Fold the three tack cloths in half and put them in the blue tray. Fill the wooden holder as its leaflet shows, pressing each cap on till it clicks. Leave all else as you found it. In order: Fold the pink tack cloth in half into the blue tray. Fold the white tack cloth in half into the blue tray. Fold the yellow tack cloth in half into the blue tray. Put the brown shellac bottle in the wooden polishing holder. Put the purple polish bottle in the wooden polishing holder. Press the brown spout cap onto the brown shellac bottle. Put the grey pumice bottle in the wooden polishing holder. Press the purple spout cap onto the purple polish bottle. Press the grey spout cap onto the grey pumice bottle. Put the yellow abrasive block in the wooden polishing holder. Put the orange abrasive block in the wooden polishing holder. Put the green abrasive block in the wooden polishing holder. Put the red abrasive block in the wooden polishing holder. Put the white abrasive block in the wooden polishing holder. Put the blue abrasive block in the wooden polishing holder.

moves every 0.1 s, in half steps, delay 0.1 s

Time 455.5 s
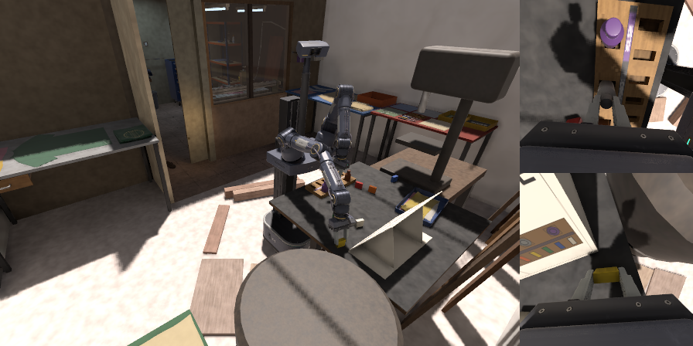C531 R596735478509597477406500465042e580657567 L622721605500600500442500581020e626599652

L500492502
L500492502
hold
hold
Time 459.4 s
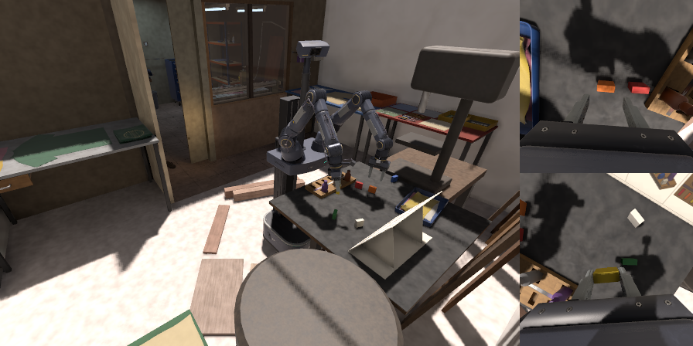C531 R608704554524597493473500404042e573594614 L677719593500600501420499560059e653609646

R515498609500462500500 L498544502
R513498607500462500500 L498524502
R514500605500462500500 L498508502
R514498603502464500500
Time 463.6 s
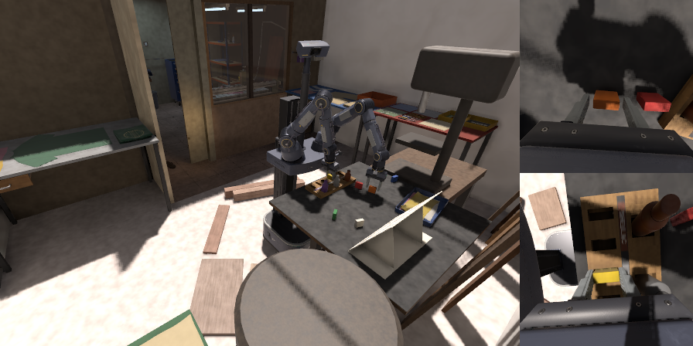C531 R618733625519597514558500418042e586600614 L677735593500600500421500561059e655617640

R498502502
hold
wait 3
R500500502500500500511 L500500500500500500482
hold
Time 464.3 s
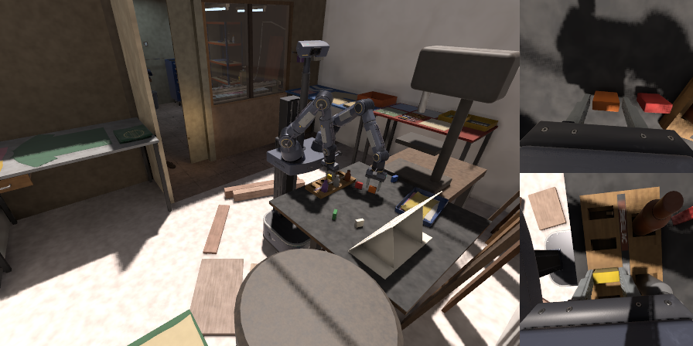C531 R617733625519597514558500418042e586601613 L677736593500600500421500561056e655617639

hold
hold
hold
hold
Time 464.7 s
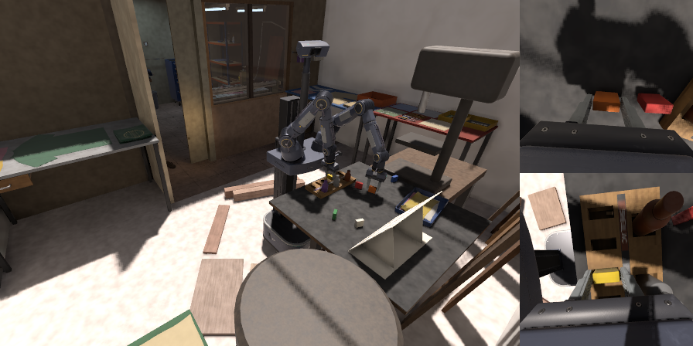C531 R618734625519597514558500418054e586601613 L677736593500600500421500561044e655618639

hold
L498498502500500500495
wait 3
R498474500 L500478502
R498450500e467460552 L500460502
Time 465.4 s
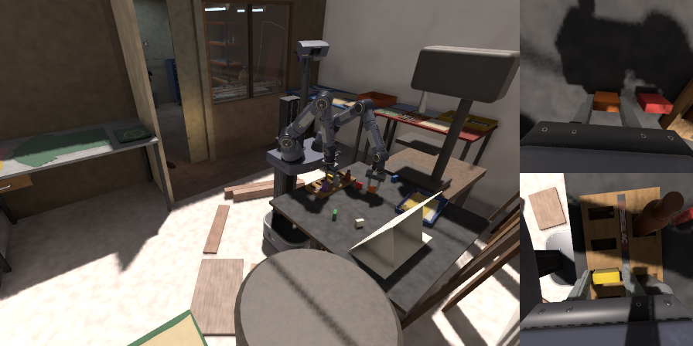C531 R618732624519597514558500418053e585600614 L677735593500600500421500561043e655617640

R498436504e456454565 L498446502
R498438504e456462561 L498446502
R500434500e448464559 L500442500
R498432494e445468553 L500440500
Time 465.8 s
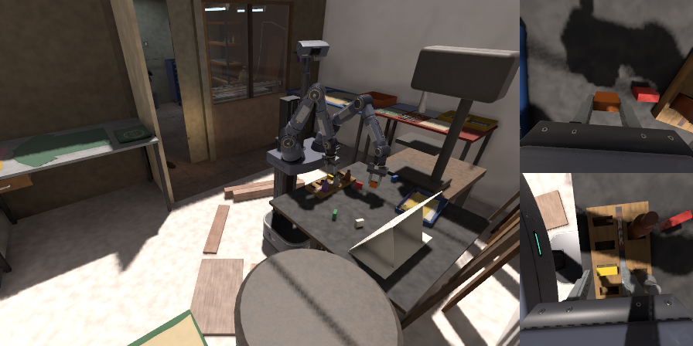C531 R617720625520597514558500418053e578593624 L677725593500600500421500561043e654612643

R493444476500508502500 L498438502
R491454451500518504500 L494434506
R488476431500524506500 L485440513500502500500e482468531
R487492419500528506503 L473446520500504500500e478466535
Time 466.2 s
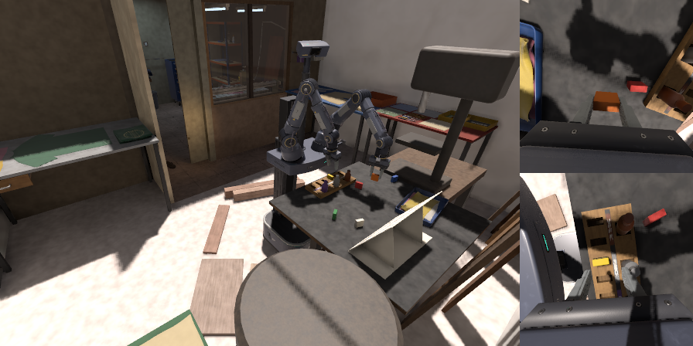C531 R616709616519597512549501413053e567587632 L676711594500600500421500561043e651604651

R486500409500530508500 L458462533500508500500e478466537
R484500409500532508500 L449480543500510500500e478468537
R484500409498532508500 L445494547500510500500
R484500407498532508500 L441498546500510500500
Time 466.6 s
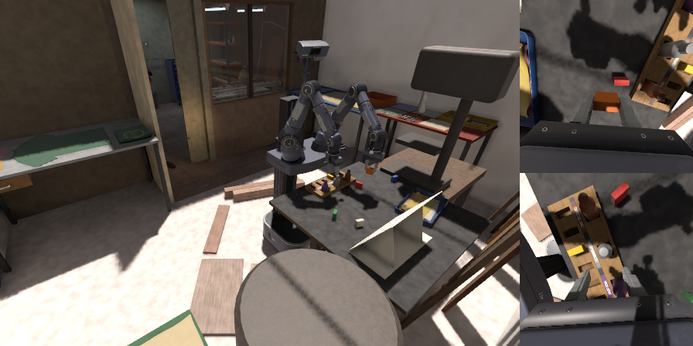C531 R613709599516598509530504405056e570589628 L668706601500600500424500565043e647598657

R482500403498534508500 L439500548502510500500
R482500405500534506500e534522472 L441498548502510500500
R482500403500534508500e538526470 L439498548500510500500
R482498403498532508503e538528466 L439498550500510500500
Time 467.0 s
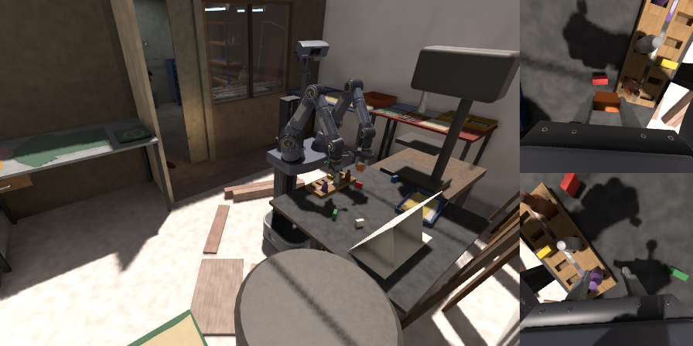C531 R610710576511599505503504400056e578594621 L654706612501600500430500571043e642592667

R484498405498532508500 L441498548500512500500
R484500409498532506500 L441498546500510502500
R484500409500532508500 L441500546500510502500
R483498411500532508504 L443500547500510500500
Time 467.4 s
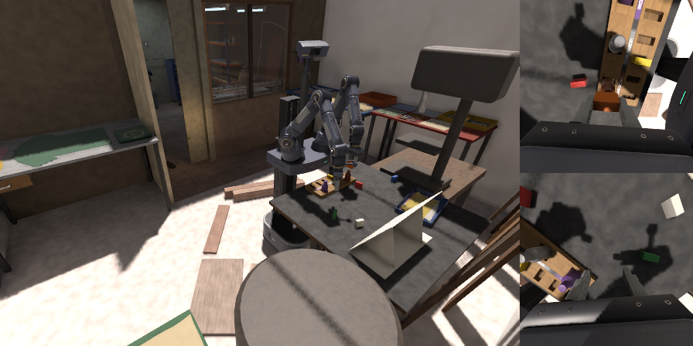C531 R607710558507600502482503402056e583599615 L643706620500600500435500576043e639589672

R483498413498532506500 L445500547502510500500
R483502417498530506505 L447502545502510500500
R485514421500528506500e529552452 L454518537500508500500
R488528433500524506500 L466536528500506500500
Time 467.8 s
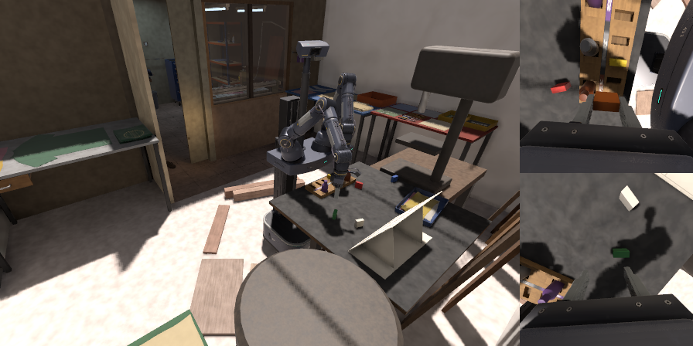C531 R603710540502600501461501408061e589607605 L631707629500600500440500580043e636587678

R492546459498514504500 L481550517
R497560482498506502500 L491556509
R500562496 L498556504
R498556500 L500552502
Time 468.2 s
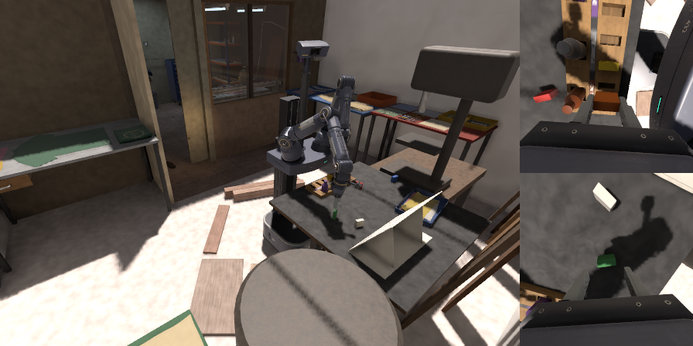C531 R602721532499600500452500412061e594617597 L628717632500600500442500581043e632589671

R498534504 L500548502
L500542502
L500524502
L500508502
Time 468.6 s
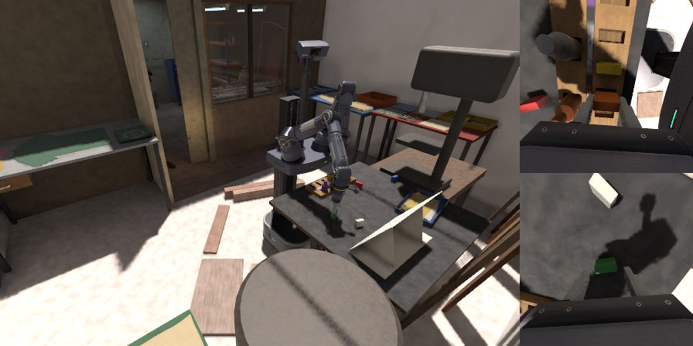C531 R602727532500600500453500412061e595621594 L628727632500600500442500581043e631594659

hold
hold
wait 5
R500504502 L500500502
R500510504500498500500 L500502502
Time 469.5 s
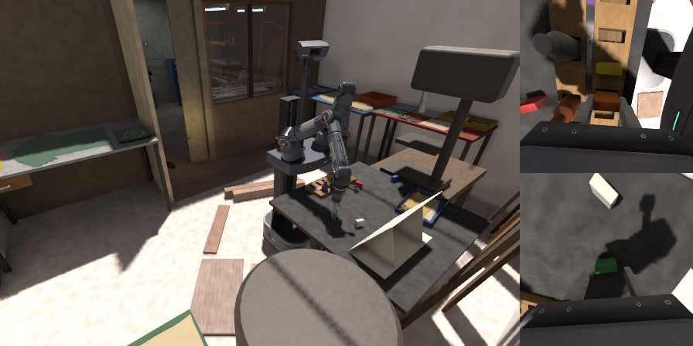C531 R602727532500600500453500412061e595621594 L628728632500600500442500581043e631595658

R500514504 L500504502
R500514502500498500497 L500504502
R500512502500498500500 L498508502
R500512502 L498510502
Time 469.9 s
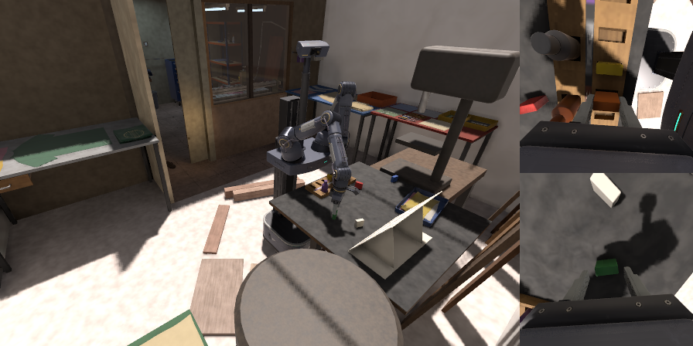C531 R602730532499600500454500411061e595622593 L628729632500600500442500581043e631596656

R500512502500498498500 L500512502
R500512502500496498500e506512496 L500512502
R500512502e508512497 L500512502
R500514502 L500512502
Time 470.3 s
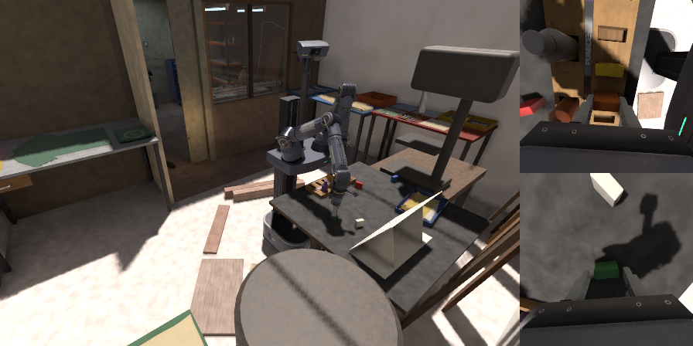C531 R602733532500600500456500410058e596624592 L628731632500600500442500581043e630598653

R500512502498498500500 L500512502
R500512502 L500510502
R500506502500498500500 L500506502
hold
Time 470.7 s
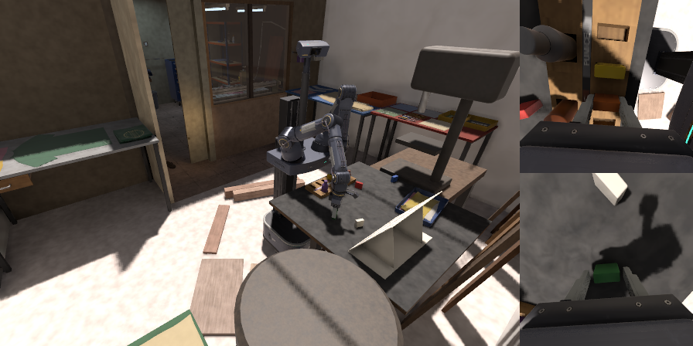C531 R602735532500600500457500410058e596625591 L628734632500600500442500581043e630599651

hold
R500498502500500500479 L500500502500500500511
hold
hold
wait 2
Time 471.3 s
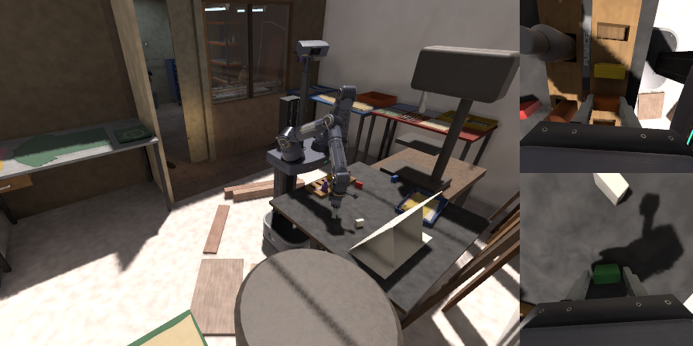C531 R602736532500600500457500410055e596625591 L628734632500600500442500581043e630599651

hold
hold
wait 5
R500478502 L500474502
R500456502 L500450502e503466554
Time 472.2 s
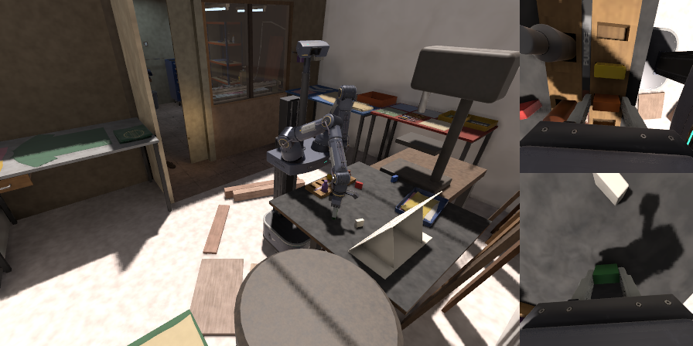C531 R602736532500600500457500410042e596625591 L628734632500600501442500581054e630598653

R500440502 L500442504e502464562
R500440504 L500448504e505470554
R500436500 L500448502
R500434502 L500444500
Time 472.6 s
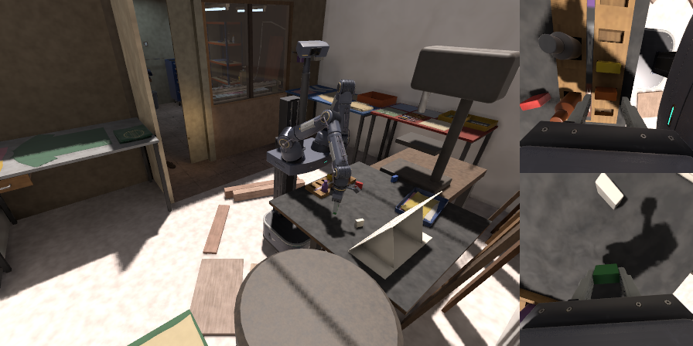C531 R602726532500600500457500410042e594620595 L628724633500600500442500581054e631593662

R498432508500498502500 L504442498
R501432518500494500500 L510444493500498500500
R502442536500488500500 L527462480500492500500
R503454554500480500500e489458549 L542480465500488500503
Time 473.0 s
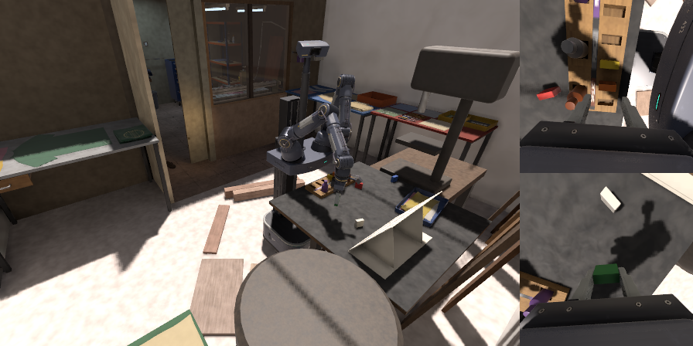C531 R602712534500600500459500409042e591612600 L629712632500600500441500581054e633588675

R504474570500476500500 L553494455500484500500
R503490578500472500500 L553498455500484500505
R501496584500470500500 L555500453500484500500
R503498584500470500500 L555500453498484500500
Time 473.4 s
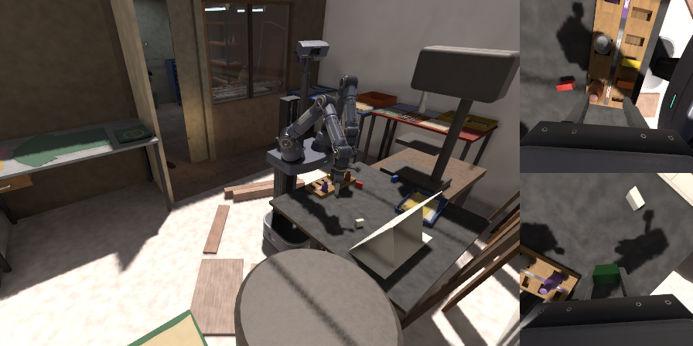C531 R603706549500600500477500403042e586601613 L641710622500600501432499574059e638590670

R503498584502470502500 L555500453498484500500
R503498584502470502500e483474547 L553500455500484500500e510518465
R505498586500470500500e481474549 L553502455500484498500
R503500586500470500500e477476547 L549506459498484498503
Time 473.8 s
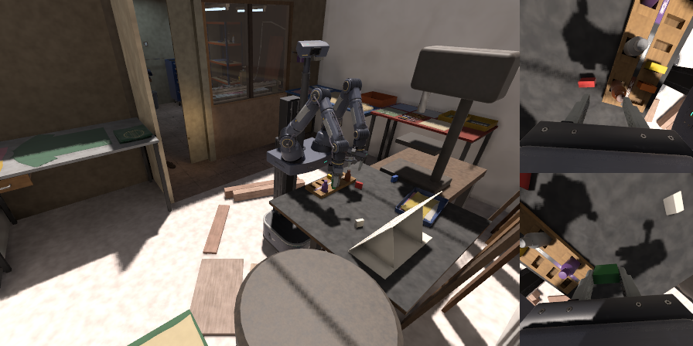C531 R604706566500600500499500400042e582595623 L653710612499600501424499565059e641594662

R503498586500470500500e473478542 L538524468498488500500
R503498588502468500500e471480542 L525544480500492500500
R503498584502470500500 L511554491
R503500582500470500500 L500554498
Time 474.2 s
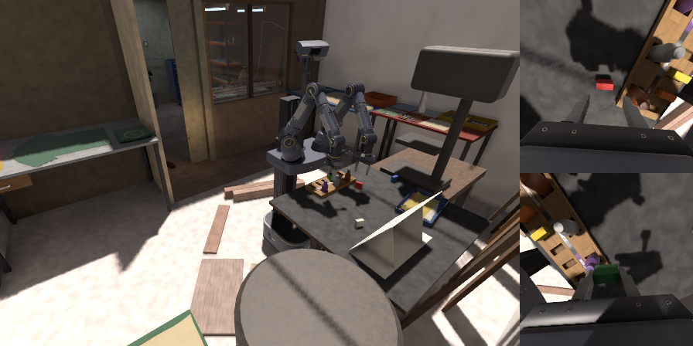C531 R605706584500600500522500402042e575590632 L660716606500600501419499559062e644600654

R503498582500470500500 L498550502
R503498582500472500500 L498544504
R501500580500472500500 L500526502
R501502578502472500500
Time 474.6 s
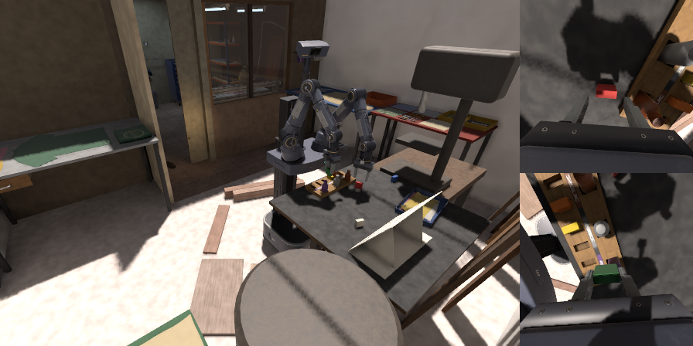C531 R605706601500600500541500409042e569587640 L660727606500600501419500559062e645604648

R502510572502474500500e492498526
R502524562500480500500
R501542542500486500500
R501556522500492500500
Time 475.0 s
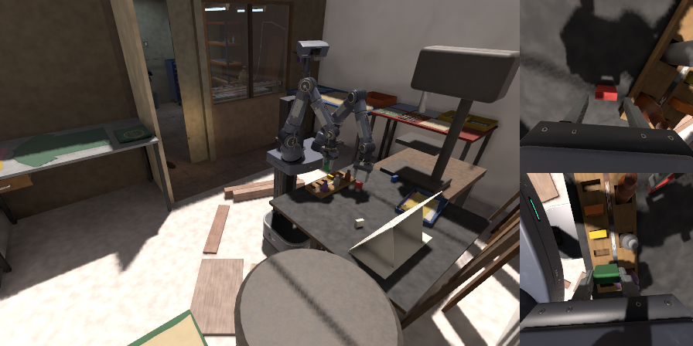C531 R606709615500600500557500418042e571588644 L660727606500600500419500559062e645604648

R500560508
R498558504
R498554502
R498546500
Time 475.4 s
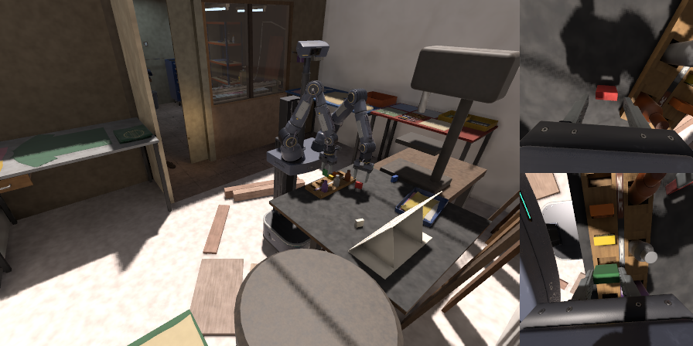C531 R606722617499600500558500419042e583593638 L660727605500600500419500559062e645604648

R498528500
hold
R500500502
hold
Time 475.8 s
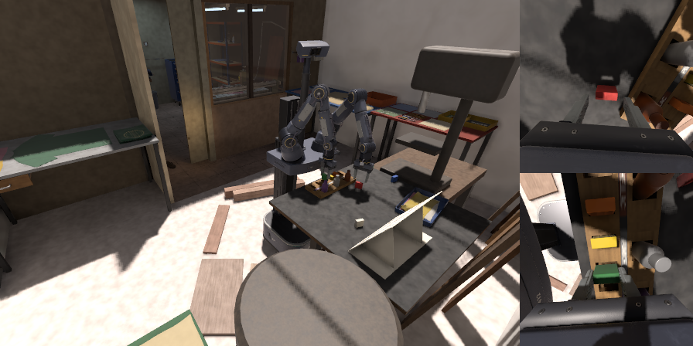C531 R606727617500600500558500419042e586595636 L660727606500600500419500559062e645604649

hold
R498500500 L498504500
R498502500 L498510502
R498504500 L498514502
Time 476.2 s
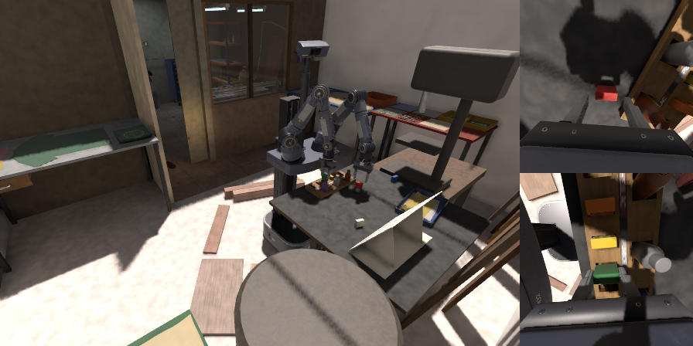C531 R606728617500600500558500419042e586595635 L660728605500600500419500559062e645605648

R500504500 L500514502500500500497
R500506502 L500514502
R498510502 L498512502
R498512502 L498512502
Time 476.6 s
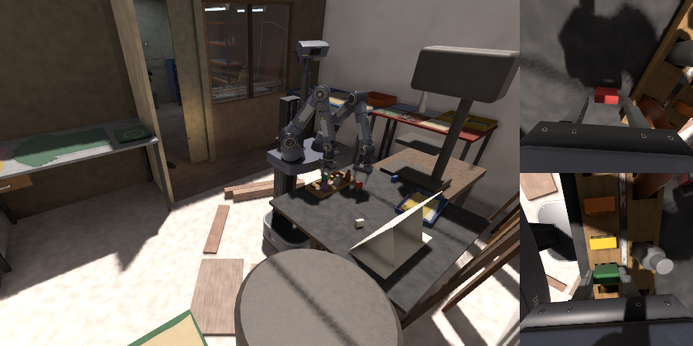C531 R606729617500600500558500419042e587596635 L660731606500600500419500559061e646606646

R498514502 L498512500
R500512502 L500514500
R500512500 L500514502
R500512500 L498512502
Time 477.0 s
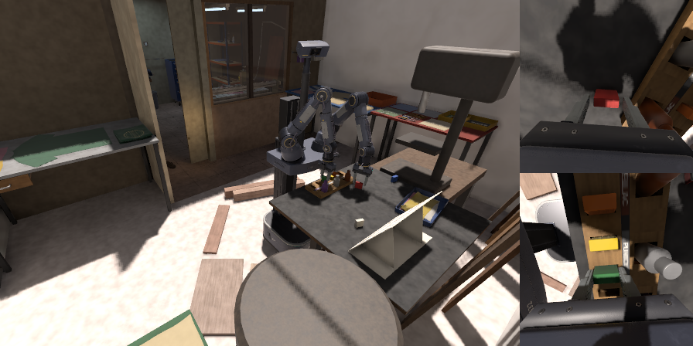C531 R606732617500600500558500419042e590598632 L660734606500600500419500559059e647609644

R498512502 L498512502
R498506502
hold
hold
